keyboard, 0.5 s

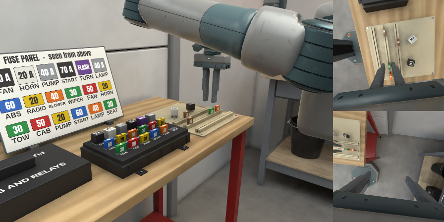R 452 57 1205, 0 100 0, 65 0 76, 128. L 166 267 987, 0 100 -1, -77 1 63, 25. Base. Camera 1212, 0 31 95, 100 -1 0

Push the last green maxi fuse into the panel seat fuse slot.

L> d4 f11 w6
